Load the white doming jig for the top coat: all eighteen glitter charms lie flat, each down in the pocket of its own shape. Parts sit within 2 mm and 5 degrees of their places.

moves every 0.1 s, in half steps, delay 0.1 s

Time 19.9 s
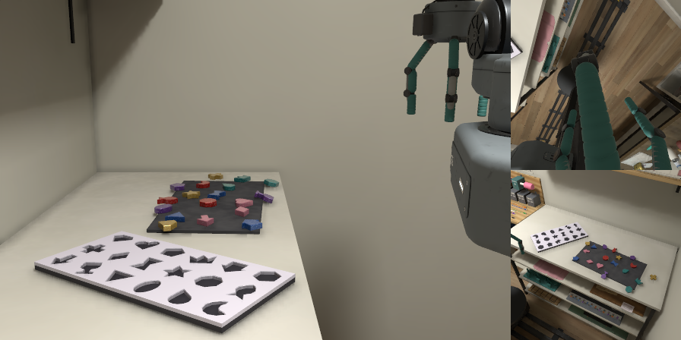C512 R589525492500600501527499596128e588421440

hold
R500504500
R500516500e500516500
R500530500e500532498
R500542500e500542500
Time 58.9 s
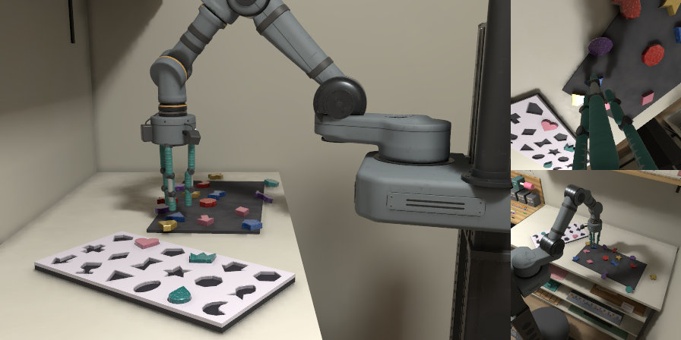C512 R456580547500600500518500598040e500467538

R500516500
R500532500
R500532500
R500518500500498500500
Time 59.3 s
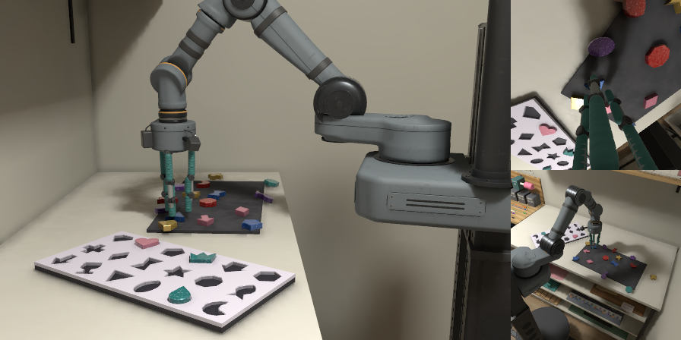C512 R456585547500600500518500598040e498469538

R500508498
R500502500500500500481
R500502500
hold
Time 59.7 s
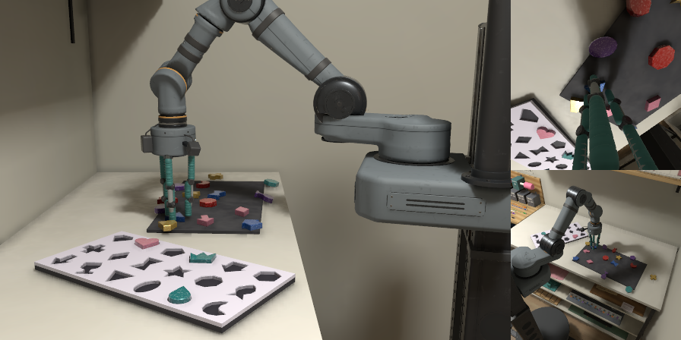C512 R456586547500600500517500599038e497470539

R500502500
hold
hold
R500500500500500500493
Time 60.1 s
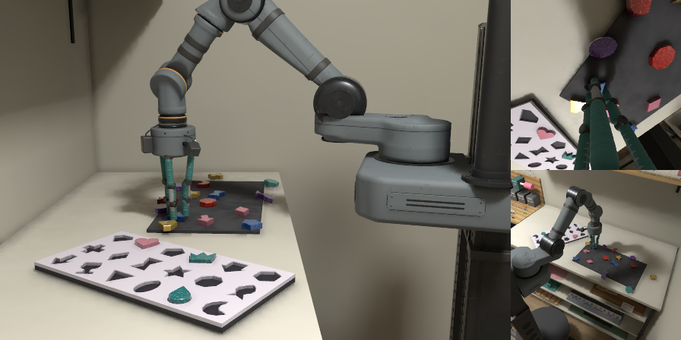C512 R456586547500600500517500599026e496470539

hold
hold
R500486500500500500490
R499468496
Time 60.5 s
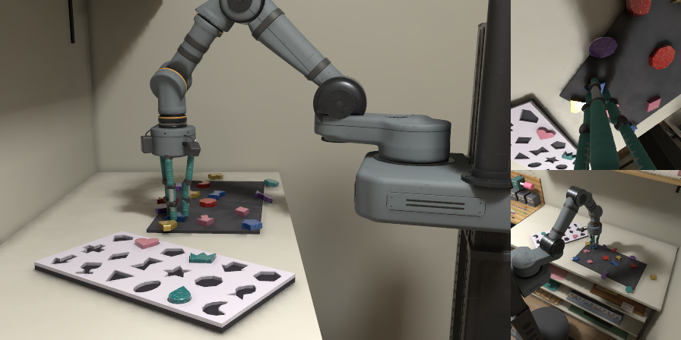C512 R456586547500600500517500599026e497470539

R498458479500492500500
R495456456500486500500
R491464429500484500500
R488474410500482500500
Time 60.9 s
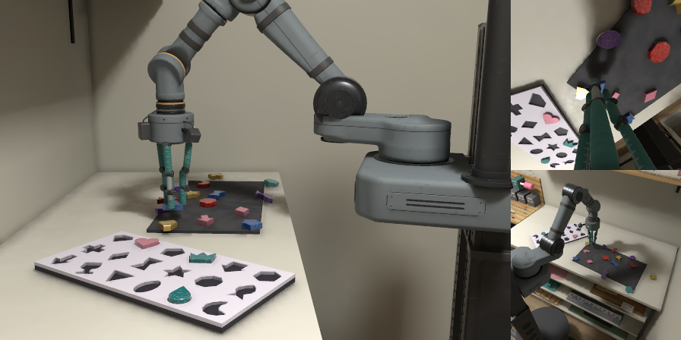C512 R455577541499600500511500599026e500466535

R486482399500482498500
R486488399498482498500
R486494399498482500500e492506449
R486498399500482500500
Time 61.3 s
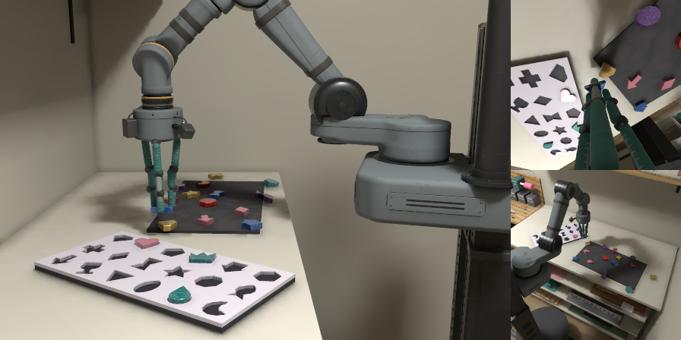C512 R452574519500600500497500600026e500464523

R486498399500482500500
R485500397498482502500
R487504397498482502500
R488504399500482500500
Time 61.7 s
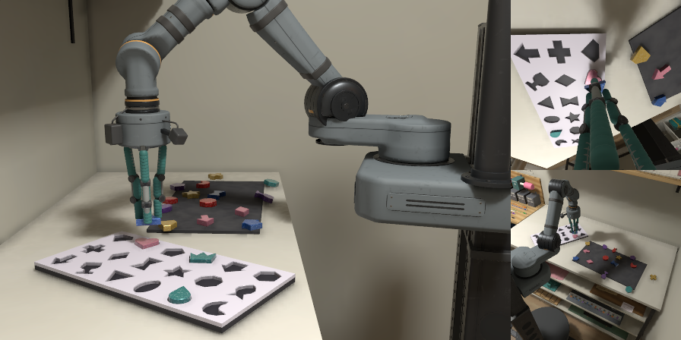C512 R449574497500600500484500599026e497466510

R486506399500482500500
R486508399500482502500
R488508403498482502500
R488508412498482502500
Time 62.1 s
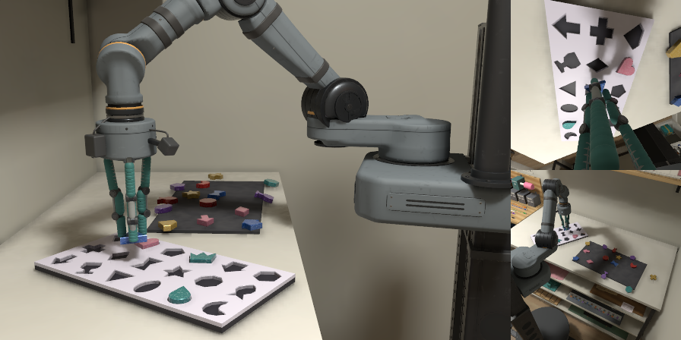C512 R446575475500600501470499595026e494471496

R489510426498484500500
R491512445500486500500
R496516471
R500520492
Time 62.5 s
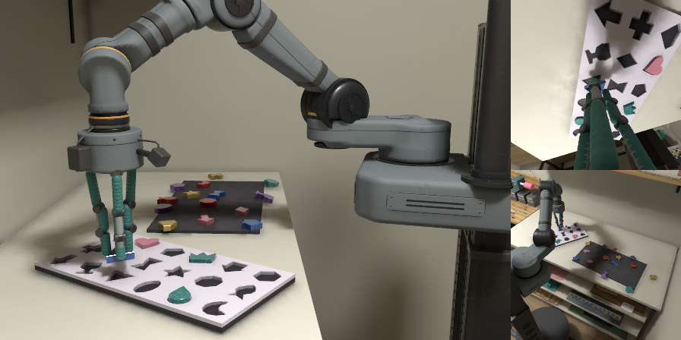C512 R444578460501600501460500591026e491476485

R500518502
R500512502
R500506500
hold
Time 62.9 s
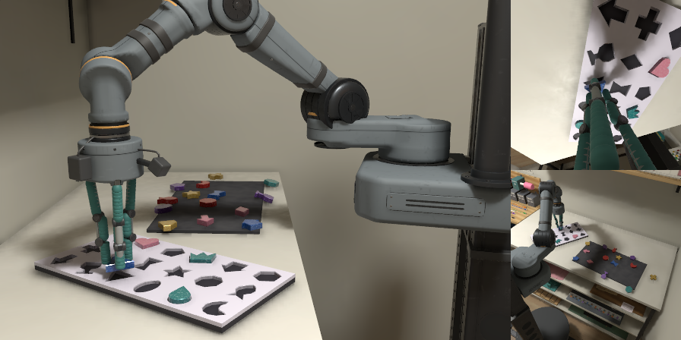C512 R444581460500600500460500592026e490478484

hold
hold
R500508500500498502500
R500516500
R500518498
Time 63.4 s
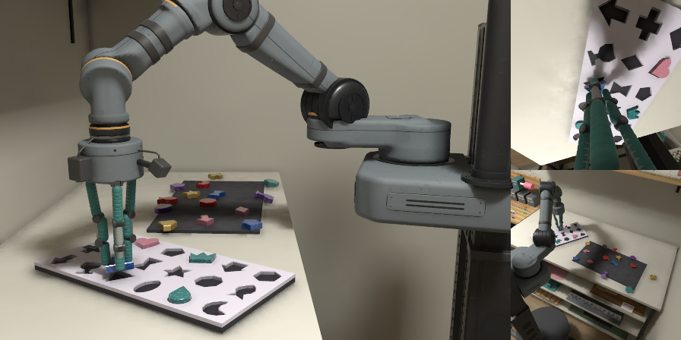C512 R444582460500600500459500591026e490478484

R498516500
R500514500
R500510500
hold
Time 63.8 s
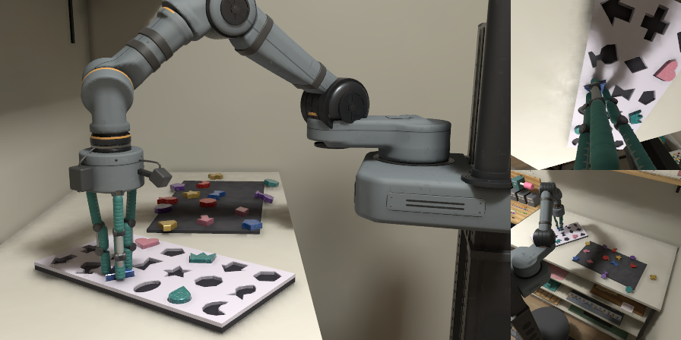C512 R444585460499600500459500591026e489480483

hold
R500500500500500502510
R500500500500500500508
hold
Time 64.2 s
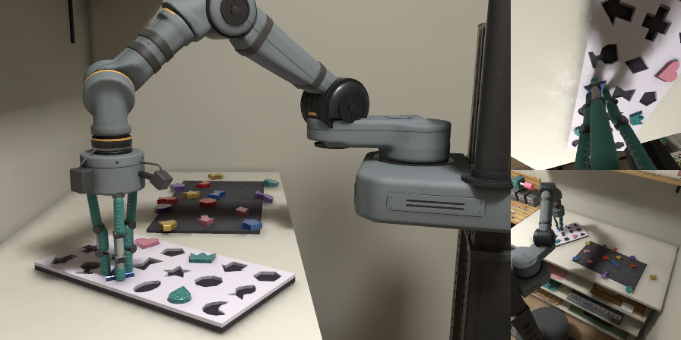C512 R444586460499600500459499591029e489480483

hold
hold
hold
R500486500500500500512
R501468504500498500500
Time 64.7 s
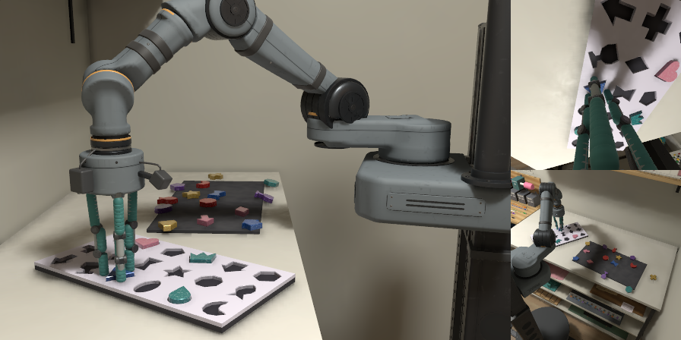C512 R444586460499600500459500591034e489480483

R503456525500488502500
R506454550500476500500
R510462580498470498500
R512474601500468498500
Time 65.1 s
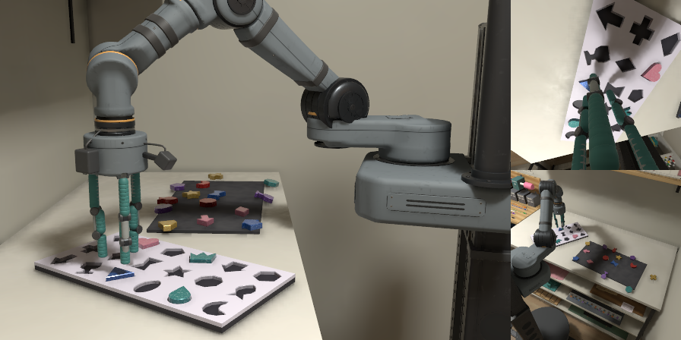C512 R445577465498600500451499587046e492474488

R513486611500468498500
R515492614500468498500
R515498614500468498500
R513500613500468500500
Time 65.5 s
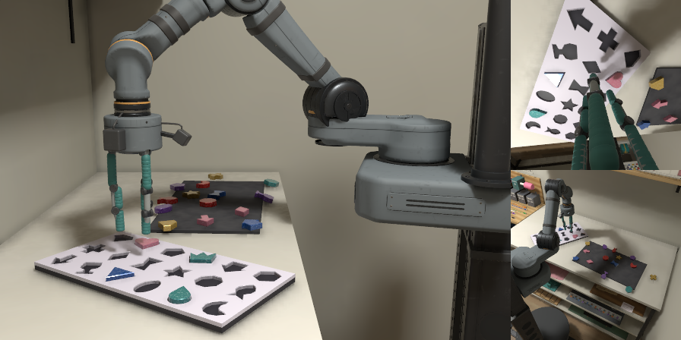C512 R448573488499600500431500573046e496468504

R513504613500468498500
R513506611500468498500
R512508607502468498500
R512510601502470500500
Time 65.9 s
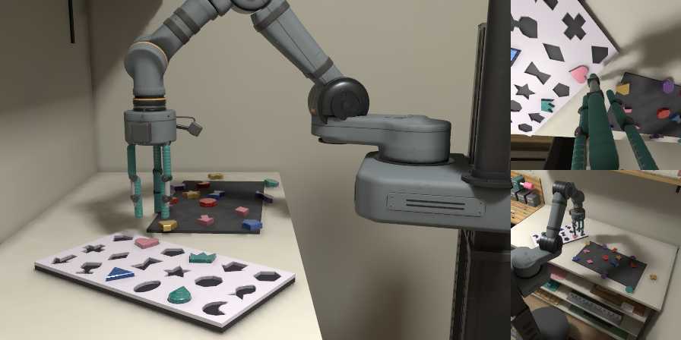C512 R451574513500600499416500554046e499466520

R511510582500474500500
R508512561500478500500
R503516533502486500500
R500520510
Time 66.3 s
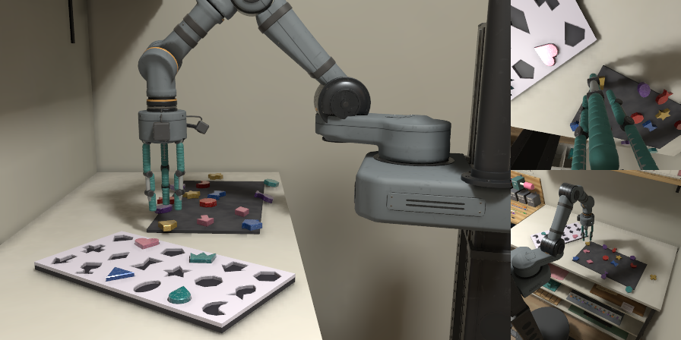C512 R453576531500600499407500536046e500466531

R500518498
R500512498
R500506500
hold
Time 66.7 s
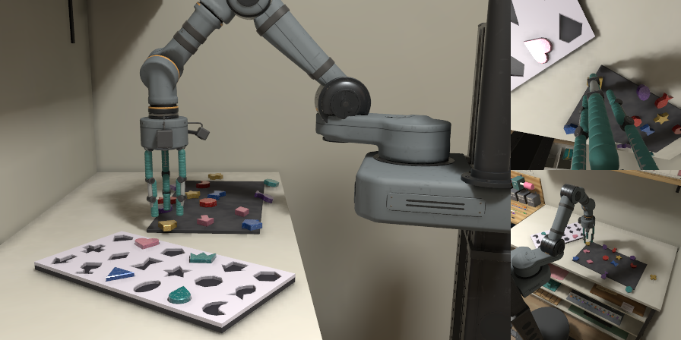C512 R453580532500600500406500534046e499468531

hold
hold
R498516500
R498530500
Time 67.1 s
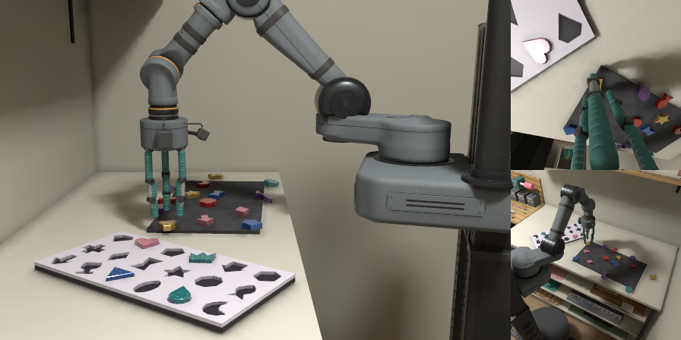C512 R453580532499600500406499534046e499468531

R498530500
R500520500500500500480
R500510500
R500504500
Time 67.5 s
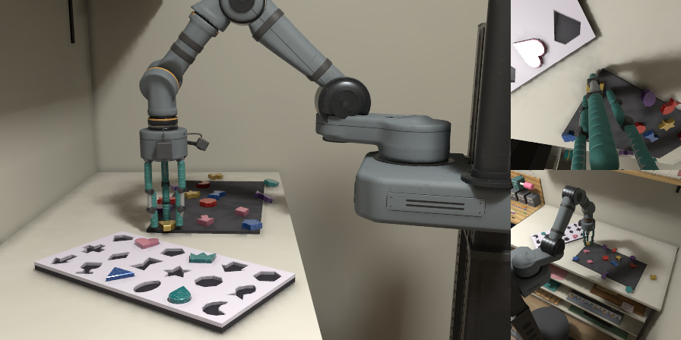C512 R453586532500600500406500534044e496471531

hold
hold
hold
hold
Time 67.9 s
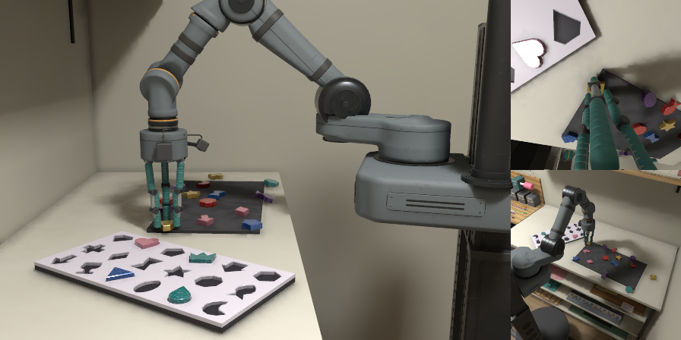C512 R453586532500600500406500534031e496471531

R500500500500500500493
R500500500500500500504
hold
hold
R500484500500500500490
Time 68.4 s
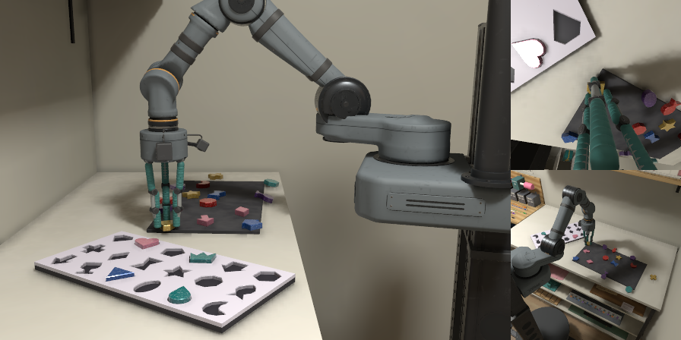C512 R453586532500600500406500534031e496471531

R500470500500498500500
R500464500500484500500
R500468500500464500500
R500482500498432498500
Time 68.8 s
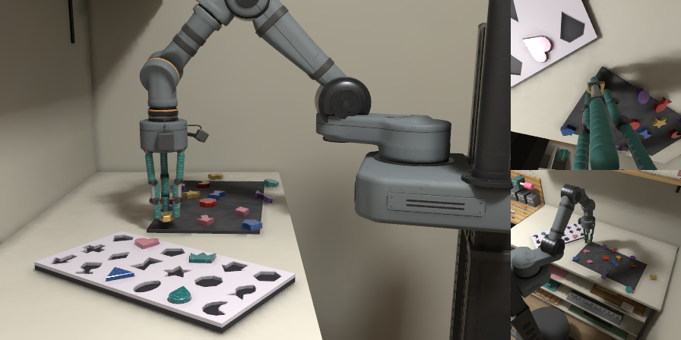C512 R453580532499600500403499526031e498469531

R500494500498404498500
R500502500500390500500
R498498498500394502500
R487482483500426500500
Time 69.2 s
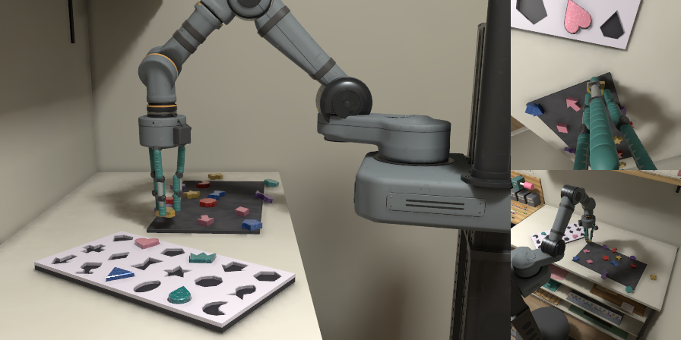C512 R453579532500600500410500457031e499468532

R472470468500458500500
R456476446500472500500
R445490431500476500500
R441504428500476500500
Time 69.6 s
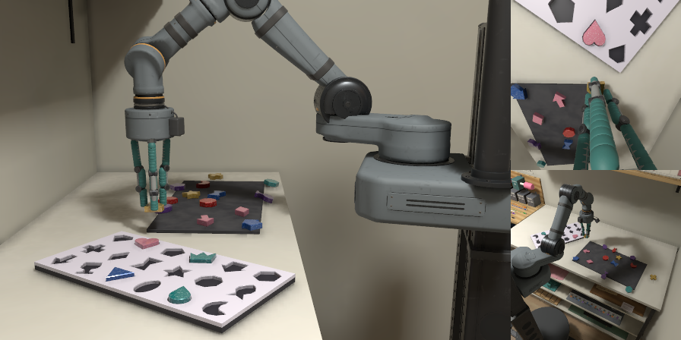C512 R446574523500600500429500430031e498469528

R443510431500474500500
R454514445500476502500
R467516460500482502500
R484520480500490502500
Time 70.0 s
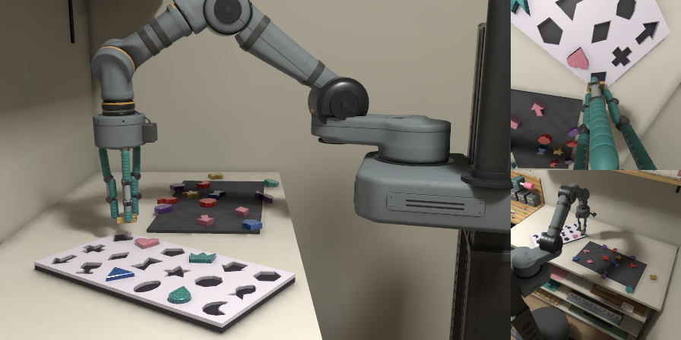C512 R435576510501600500443501418031e488477518

R495522495
R500518502
R500512502
hold
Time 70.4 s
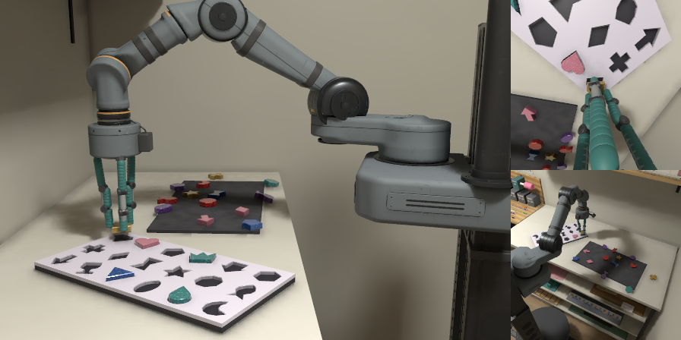C512 R434580509500600500445500416031e486480516

hold
hold
R500508500500500502500
R500516498
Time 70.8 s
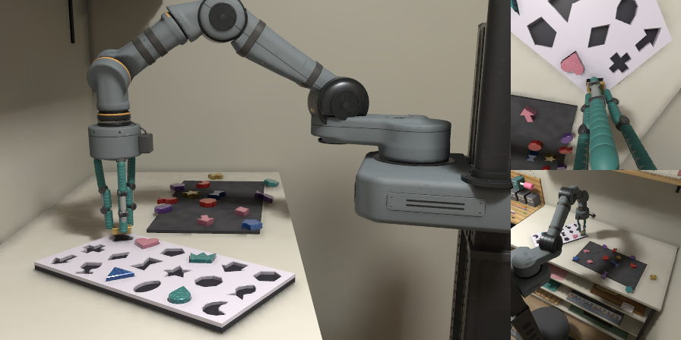C512 R434581509500600500445500416031e486480516

R500518498
R500516500
R500514500
R500510500
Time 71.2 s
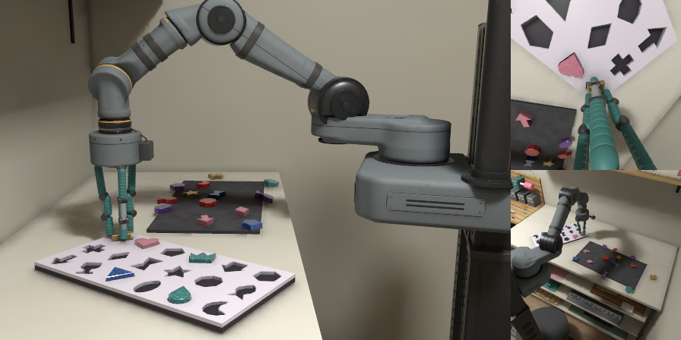C512 R434585508500600500445500417031e485482516

R500506500
hold
R500500500
hold
R500500500500498500510
R500500500500498500508
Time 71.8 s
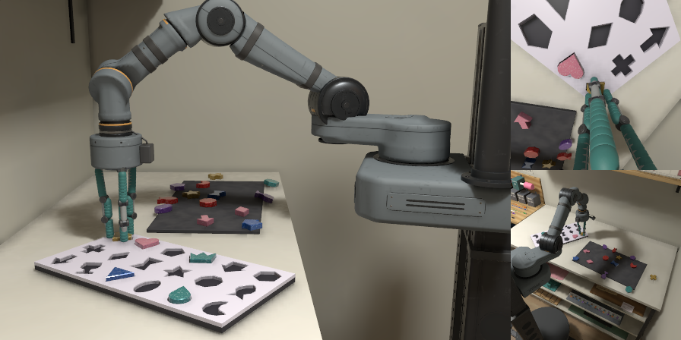C512 R434586508500600500445500416031e485482516

hold
hold
hold
hold
R500484500500500500514
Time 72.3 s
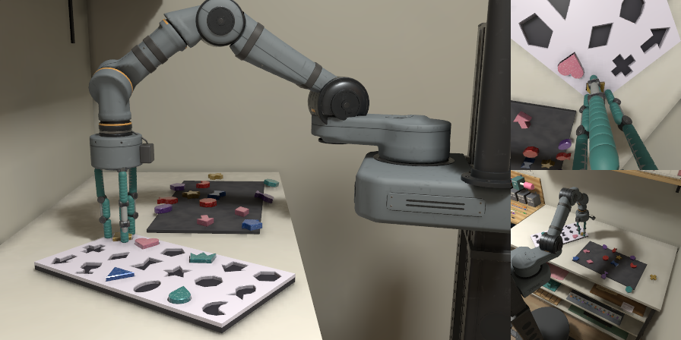C512 R434586508500600500446500416039e485482516

R502468502500502500500
R506456522500512500500
R511454545500522500500
R515462575500528500500
